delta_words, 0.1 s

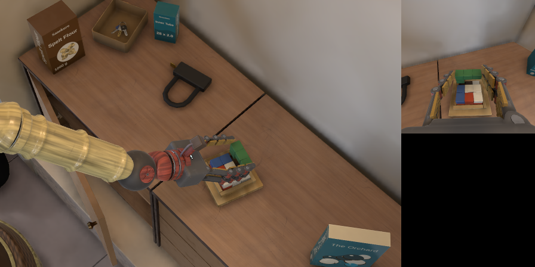R 129 1197 614, 78 49 39, 44 0 -90, 73. Base. Camera 1305, 4 87 49, 100 -4 0

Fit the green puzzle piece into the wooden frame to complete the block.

R left 2 down 3 near 1 tipaway 0 close 6 B500500500
